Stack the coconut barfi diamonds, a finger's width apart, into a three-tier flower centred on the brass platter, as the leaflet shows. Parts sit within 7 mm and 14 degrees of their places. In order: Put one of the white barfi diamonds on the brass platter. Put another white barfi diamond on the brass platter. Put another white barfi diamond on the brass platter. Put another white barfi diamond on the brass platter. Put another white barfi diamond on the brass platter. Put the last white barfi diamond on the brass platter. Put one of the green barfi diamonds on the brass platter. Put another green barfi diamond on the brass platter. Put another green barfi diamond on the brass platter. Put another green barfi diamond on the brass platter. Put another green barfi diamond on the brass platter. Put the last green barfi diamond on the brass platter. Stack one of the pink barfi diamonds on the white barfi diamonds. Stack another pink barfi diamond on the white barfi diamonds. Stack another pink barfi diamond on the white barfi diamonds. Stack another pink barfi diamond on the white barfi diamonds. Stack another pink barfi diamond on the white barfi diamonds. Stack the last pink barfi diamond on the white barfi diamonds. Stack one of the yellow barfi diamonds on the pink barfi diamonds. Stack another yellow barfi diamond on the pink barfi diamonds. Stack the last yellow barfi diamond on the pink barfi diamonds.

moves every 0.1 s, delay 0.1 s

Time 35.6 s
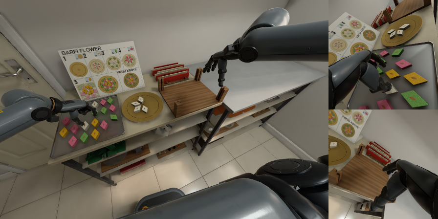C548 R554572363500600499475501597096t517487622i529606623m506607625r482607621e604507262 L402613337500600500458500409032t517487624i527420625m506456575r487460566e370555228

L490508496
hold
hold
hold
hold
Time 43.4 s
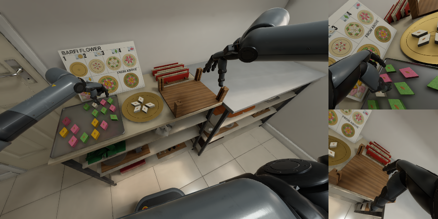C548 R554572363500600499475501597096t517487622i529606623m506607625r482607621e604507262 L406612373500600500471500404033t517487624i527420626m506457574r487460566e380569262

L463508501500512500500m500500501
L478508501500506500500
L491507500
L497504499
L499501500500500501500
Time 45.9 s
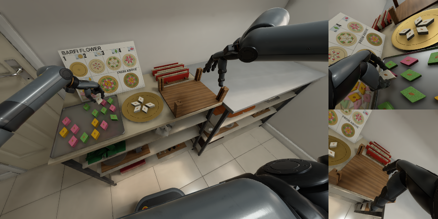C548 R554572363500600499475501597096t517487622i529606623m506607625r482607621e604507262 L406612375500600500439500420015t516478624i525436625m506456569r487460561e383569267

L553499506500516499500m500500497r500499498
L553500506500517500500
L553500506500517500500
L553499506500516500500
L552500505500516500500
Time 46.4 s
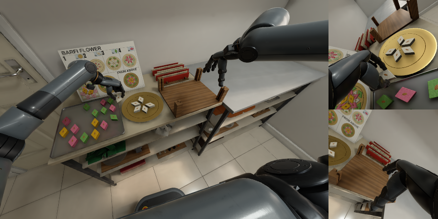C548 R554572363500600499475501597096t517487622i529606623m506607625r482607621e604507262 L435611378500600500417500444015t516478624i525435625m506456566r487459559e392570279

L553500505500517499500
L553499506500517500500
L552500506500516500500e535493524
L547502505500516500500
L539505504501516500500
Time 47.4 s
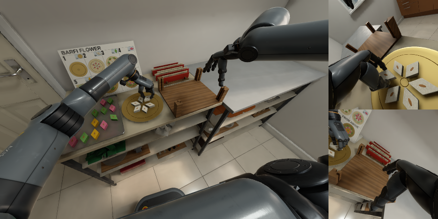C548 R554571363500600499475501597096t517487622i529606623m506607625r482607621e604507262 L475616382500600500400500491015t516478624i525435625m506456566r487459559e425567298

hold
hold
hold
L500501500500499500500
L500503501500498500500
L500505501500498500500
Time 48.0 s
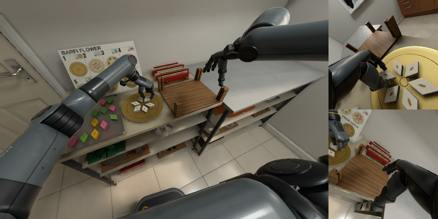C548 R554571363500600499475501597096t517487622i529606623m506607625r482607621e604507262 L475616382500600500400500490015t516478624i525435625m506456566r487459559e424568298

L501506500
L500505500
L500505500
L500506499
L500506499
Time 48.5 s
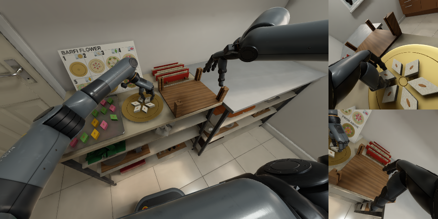C548 R554571363500600499475501597096t517487622i529606623m506607625r482607621e604507262 L475619382500600500401500489015t516478624i525435625m506456566r487459559e425569298

L500505500
L500503500
hold
hold
Lt502495499i500504499
L500500500500499500500t500499500i500501500
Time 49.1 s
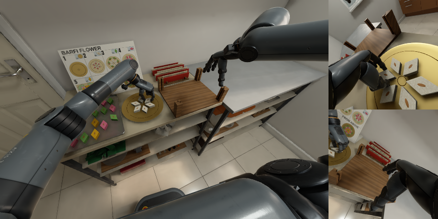C548 R554571363500600499475501597096t517487622i529606623m506607625r482607621e604507262 L475621382500600500401500489015t516478624i525435625m506456566r487459559e425570298

Lt500501500i500499500
L500499500500500500500t500502500i500499500
L500498500t500502500i500498500
L501495500t500503500i500498500
L500488500t500507500i501491500m500500503r500501502
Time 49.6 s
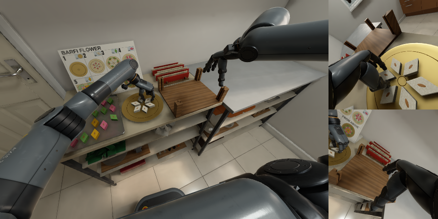C548 R554571363500600499475501597096t517487622i529606623m506607625r482607621e604507262 L475621382500600500401500488018t516480624i525433625m506456566r487459559e425570298

L496482498t501508500i501488500m500500506r500501505
L480481493t501505500m500500506r500501506
L462484488500501500500m500500505r500500505e467496489
L452491484m500500503r500500503e462498484
L449497483499501499500r500500502
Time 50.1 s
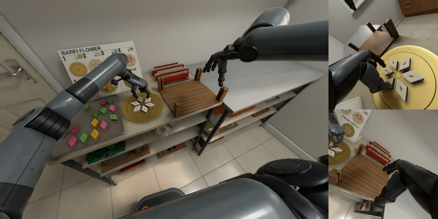C548 R554572363500600499475501597096t517487622i529606623m506607625r482607621e604507262 L464612378499600501401500489032t517487624i526421625m506457573r487460565e416568295

L448499483m500500501
L449499483500501500500
L449500482
L448500483499501500500
L448500483499502500500e480495483
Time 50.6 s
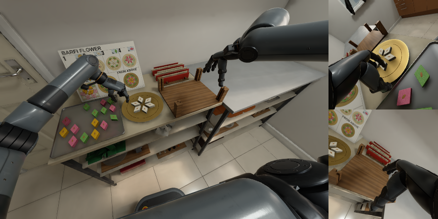C548 R554572363500600499475501597096t517487622i529606623m506607625r482607621e604507262 L435612369500600501400500491032t517487624i526421625m506457574r487460567e398570284

L450502483
L457506486
L467508489
L481508493
L493506498
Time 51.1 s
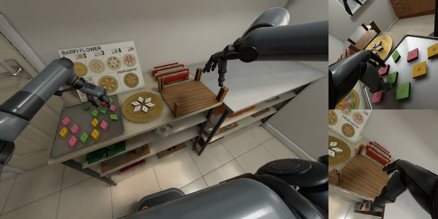C548 R554572363500600499475501597096t517487622i529606623m506607625r482607621e604507262 L412614362500600500400500492032t517487624i526421625m506457574r487460567e389569276

L499503500
hold
hold
hold
L501504500t500495500i499505500
L502508500
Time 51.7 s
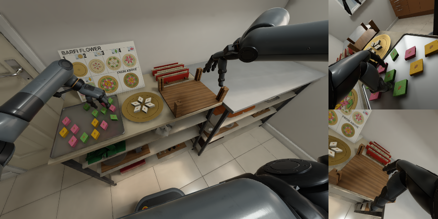C548 R554572363500600499475501597096t517487622i529606623m506607625r482607621e604507262 L412616361500600500400500492032t517487624i526421625m506457574r487460567e389570275

L501511500t500495500i500505500
L500511500t500496500i499505500
L500508500t500496500i500505500
L500505500t500496500i500505500
Lt500496500i500505500
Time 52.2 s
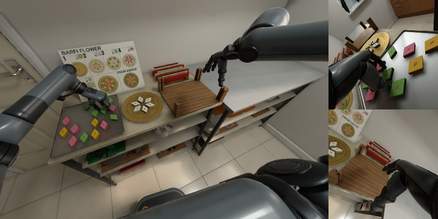C548 R554572363500600499475501597096t517487622i529606623m506607625r482607621e604507262 L412621361500600500400500492021t517481624i526429625m506457574r487460567e390572275

Lt500496500i500505500
Lt500496500i500505500
L500499500t500499500i500502500
L500493500t501495499i500505498m500500499r500500499
L501486500t501493499i500507498m500500497r500500497
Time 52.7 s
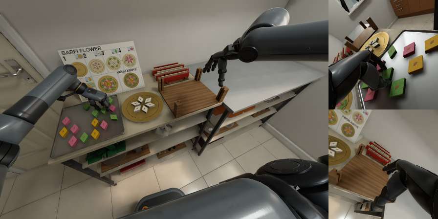C548 R554572363500600499475501597096t517487622i529606623m506607625r482607621e604507262 L412621361500600500400500492016t517478624i525433625m506457574r487460567e390572275

L505482500t501492498i500508498
L510482501m500500497r500500497
L519485502m500500497r500500497e500493503
L528489503m500500497r500500497
L536494504
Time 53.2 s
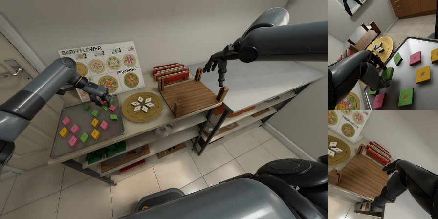C548 R554572363500600499475501597096t517487622i529606623m506607625r482607621e604507262 L418612362500600500400500492015t516477623i525434625m506457570r487460562e389569276

L541499505t501493499m500500497r500499498
L542500505
L541500505500499500500
L537503504m500499498r500499498
L531506503e508502506
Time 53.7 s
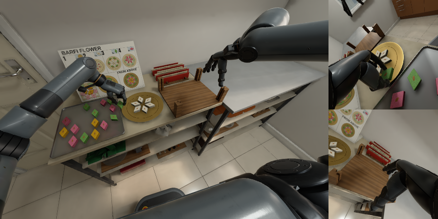C548 R554572363500600499475501597096t517487622i529606623m506607625r482607621e604507262 L440612364500600500400500491015t516477623i525434625m506457566r487459559e394571280

L522509502
L513510501
L506508500
L502505500
hold
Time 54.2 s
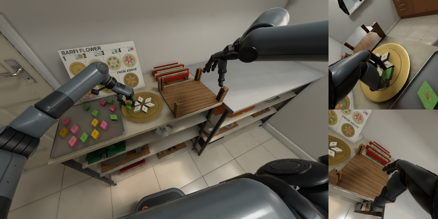C548 R554572363500600499475501597096t517487622i529606623m506607625r482607621e604507262 L449616365500600500400500491015t516477623i525434625m506456565r487458558e397573282

hold
hold
L499501500
L498503500500498500500
L498504500
L498505500500499500500
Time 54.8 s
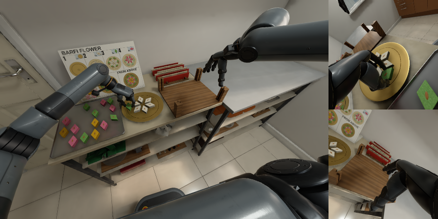C548 R554572363500600499475501597096t517487622i529606623m506607625r482607621e604507262 L449617365500600500401500490015t516477623i525434625m506456565r487458558e397573282

L499506500
L500506500
L500506500
L500505500
L500504500
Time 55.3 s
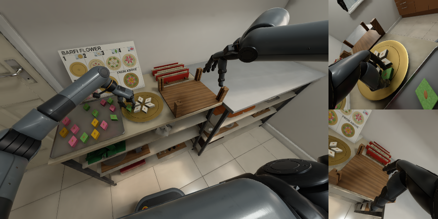C548 R554572363500600499475501597096t517487622i529606623m506607625r482607621e604507262 L448621365500600500401500489015t516477623i525434625m506456565r487458558e397575282

hold
L500501500
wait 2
L500500500t502492499
L501499500
L502498501
L502500501
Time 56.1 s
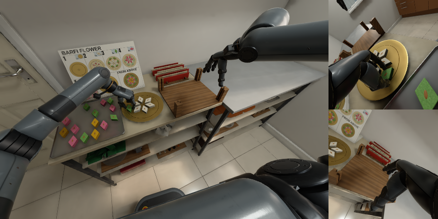C548 R554572363500600499475501597096t517487622i529606623m506607625r482607621e604507262 L448621366500600500401500489015t516477623i525435625m506456565r487458558e398575282

hold
L500501500
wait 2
Lt501495499i499505499
Lt500499500i500501500
L500500500t500501500i500499500
L500499500t500501500i500499500
L499498500t500502500i500498500
L499495500t500503500i500497500
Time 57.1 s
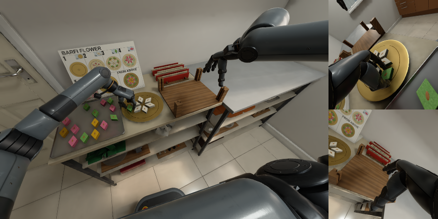C548 R554572363500600499475501597096t517487622i529606623m506607625r482607621e604507262 L449621366500600500401500489017t516478624i525433625m506456565r487458558e398575282

L499488500t501506500i501492500m500500503r500501502
L497483497t500509500i501489500m500500506r500501505
L486482485t500506500m500500506r500501505
L474484472m500500505r500501506
L466489464500501500500m500501504e468494466
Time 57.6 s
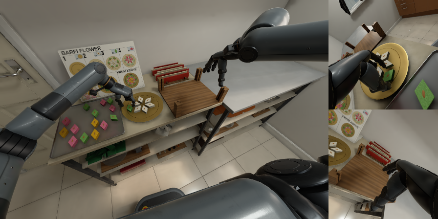C548 R554572363500600499475501597096t517487622i529606623m506607625r482607621e604507262 L446615363500600500401500489031t516486624i526422625m506456570r487459562e394573279

L464495461r500500503
L464499460m500500502
L464500460499501499500
L464500461
L463500461499501500500
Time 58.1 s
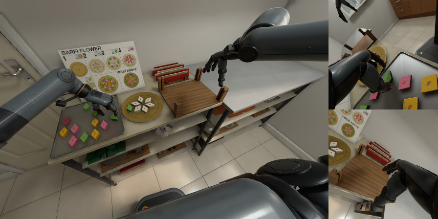C548 R554572363500600499475501597096t517487622i529606623m506607625r482607621e604507262 L427612342500600501400500490032t516487624i526421625m506456574r487460566e378570258

L463501460e485483458
L465502461499501500500e488479459
L470506467
L476509475
L486509485
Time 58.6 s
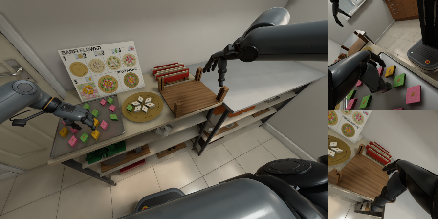C548 R554571363500600499475501597096t517487622i529606623m506607625r482607621e604507262 L408613322500600501400500491032t516487624i526421625m506456575r487460566e371561236

L495507494
hold
hold
L500500500
hold
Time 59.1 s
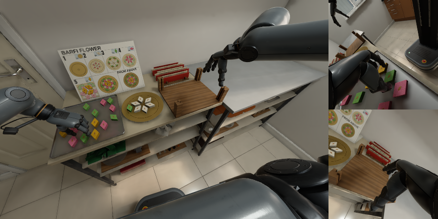C548 R554571363500600499475501597096t517487622i529606623m506607625r482607621e604507262 L404616318500600500400500492032t516487624i526421625m506456575r487460566e370560232

Lt501497500i500503500
L500504501500501500500t500495500i499505500
L501507501t500495500i499505500
L501509501t500496500i499506500
L500511500t500496500i499506500
L499509500t500496500i499507500
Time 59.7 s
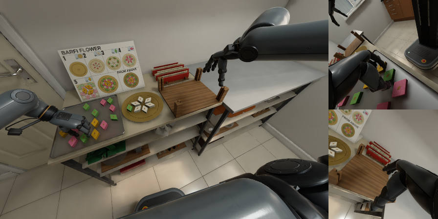C548 R554571363500600499475501597096t517487622i529606623m506607625r482607621e604507262 L404619318500600500400500492023t517482624i526427625m506456575r487460566e371562233

L500505500t500496500i499507500
Lt500496500i499507500
Lt500495500i499507500
Lt501497499i500504498
L500499500t501493498i500507497m500500497r500500497
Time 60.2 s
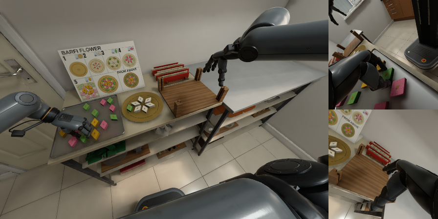C548 R554571363500600499475501597096t517487622i529606623m506607625r482607621e604507262 L404621318500600500400500492016t516478624i525435626m506456575r487460566e371563233

L500494500
L500486500t501491499i499508498m500500497r500500497
L504482502500497500500t501492499m500500497r500500497
L509482505500492500500
L518485511500488500500m500500497r500500497
